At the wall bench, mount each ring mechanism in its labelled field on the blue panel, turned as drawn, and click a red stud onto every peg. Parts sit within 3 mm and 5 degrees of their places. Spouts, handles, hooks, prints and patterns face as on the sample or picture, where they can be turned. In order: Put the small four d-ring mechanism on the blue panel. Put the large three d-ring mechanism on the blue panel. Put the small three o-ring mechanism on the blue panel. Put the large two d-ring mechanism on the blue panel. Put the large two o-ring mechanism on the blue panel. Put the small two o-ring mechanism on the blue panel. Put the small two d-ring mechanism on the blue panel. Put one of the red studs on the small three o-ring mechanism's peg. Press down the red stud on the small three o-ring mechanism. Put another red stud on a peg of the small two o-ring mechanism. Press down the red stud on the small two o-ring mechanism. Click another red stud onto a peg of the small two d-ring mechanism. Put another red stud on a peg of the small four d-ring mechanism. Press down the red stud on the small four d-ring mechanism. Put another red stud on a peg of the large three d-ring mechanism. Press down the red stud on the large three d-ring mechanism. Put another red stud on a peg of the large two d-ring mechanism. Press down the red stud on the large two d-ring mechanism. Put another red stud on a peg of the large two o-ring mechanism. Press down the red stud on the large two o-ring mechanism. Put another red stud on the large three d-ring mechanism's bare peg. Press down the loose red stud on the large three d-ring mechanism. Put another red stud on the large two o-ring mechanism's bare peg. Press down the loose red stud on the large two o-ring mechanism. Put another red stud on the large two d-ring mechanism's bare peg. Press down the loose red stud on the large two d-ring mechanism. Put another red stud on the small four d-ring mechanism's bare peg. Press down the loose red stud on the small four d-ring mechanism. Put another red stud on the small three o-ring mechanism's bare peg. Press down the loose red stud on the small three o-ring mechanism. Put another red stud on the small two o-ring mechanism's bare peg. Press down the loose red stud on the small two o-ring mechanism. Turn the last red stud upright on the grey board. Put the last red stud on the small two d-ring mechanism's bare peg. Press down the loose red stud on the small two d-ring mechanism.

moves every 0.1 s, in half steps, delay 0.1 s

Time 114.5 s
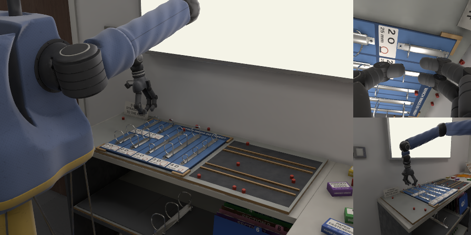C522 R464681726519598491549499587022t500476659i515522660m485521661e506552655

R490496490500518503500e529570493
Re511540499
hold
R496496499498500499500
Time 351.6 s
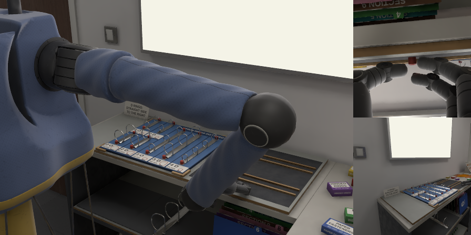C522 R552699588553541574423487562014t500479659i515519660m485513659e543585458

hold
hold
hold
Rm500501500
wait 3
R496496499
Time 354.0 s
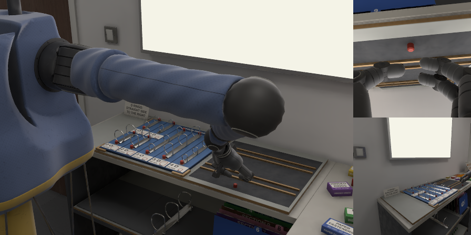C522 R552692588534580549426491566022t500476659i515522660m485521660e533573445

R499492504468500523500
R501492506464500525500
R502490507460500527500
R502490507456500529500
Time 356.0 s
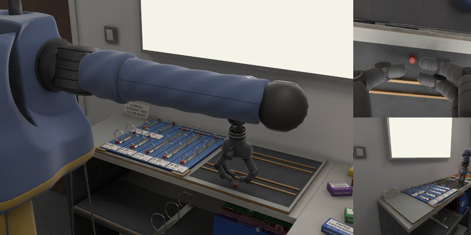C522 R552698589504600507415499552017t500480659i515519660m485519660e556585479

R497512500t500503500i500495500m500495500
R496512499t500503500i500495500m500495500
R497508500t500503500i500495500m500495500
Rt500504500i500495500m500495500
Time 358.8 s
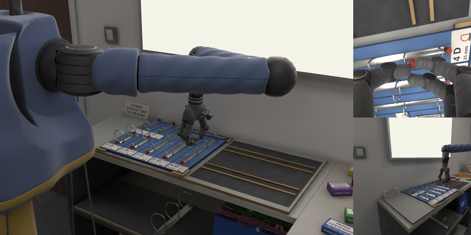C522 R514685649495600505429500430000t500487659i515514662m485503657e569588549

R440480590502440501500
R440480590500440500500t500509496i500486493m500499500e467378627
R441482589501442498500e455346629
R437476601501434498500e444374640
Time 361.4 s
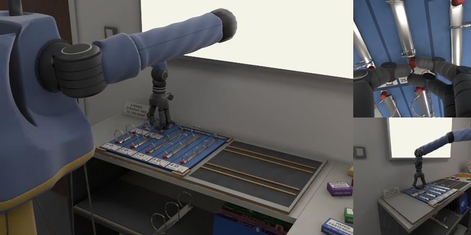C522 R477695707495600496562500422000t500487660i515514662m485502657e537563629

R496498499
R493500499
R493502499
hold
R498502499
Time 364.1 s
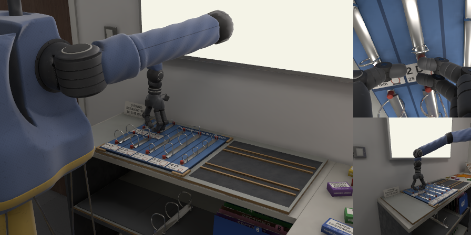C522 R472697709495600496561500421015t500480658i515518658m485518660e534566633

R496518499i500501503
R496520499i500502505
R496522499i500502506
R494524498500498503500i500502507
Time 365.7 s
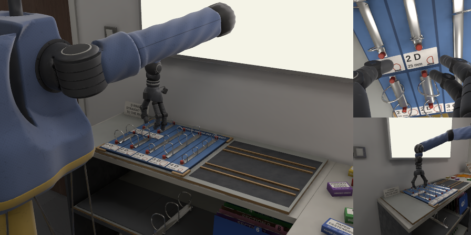C522 R470684706495600497562501422077t500453675i515560679m485545676e535558630

R449430433500502497500i500488498
R442442425e504460483
R440448421500500497500
R442452420
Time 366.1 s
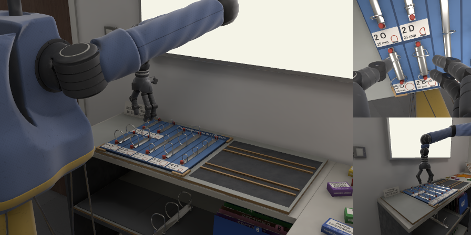C522 R459670691497600499561501421070t500453675i515546677m485546677e537548624

R442452420501500498500e490446487
R442452420e479424488
R442452422498500499500e478436492
R447460432498500499500e485460496
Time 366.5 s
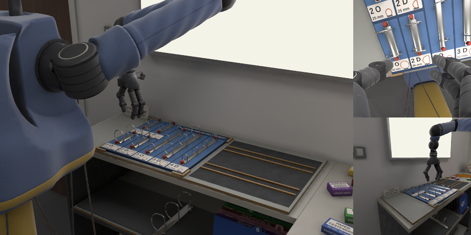C522 R447660673499600501561501421070t500453675i515546677m485546677e535535622

R457468445498500499500
R470476461
R479482472
hold
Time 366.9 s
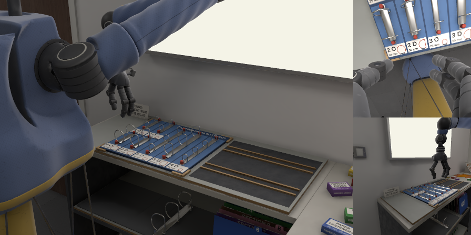C522 R440653662500600501561501421070t500453675i515546677m485546677e531528622

R493496497
hold
hold
hold
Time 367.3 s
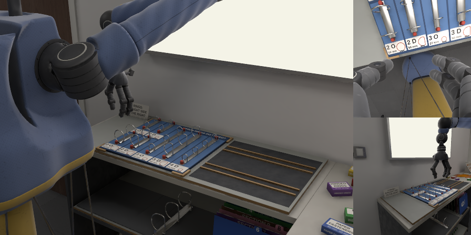C522 R439653661500600501561501421070t500453675i515546677m485546677e531527622

hold
hold
R497500500
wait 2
R496498499
hold
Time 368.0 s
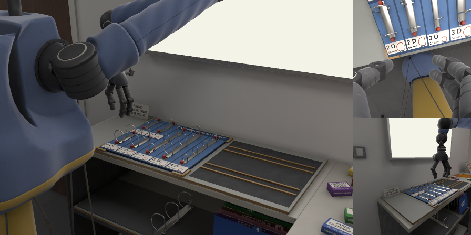C522 R439653661500600500561501421070t500453675i515546677m485546677e531527622

hold
hold
hold
hold
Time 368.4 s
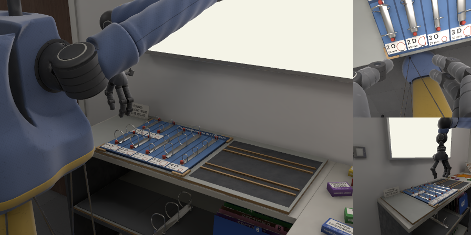C522 R439653661500600500561501421070t500453675i515546677m485546677e531527622

hold
hold
hold
hold
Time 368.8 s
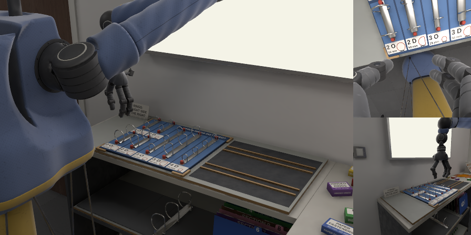C522 R439653661500600500561501421070t500453675i515546677m485546677e531527622

done
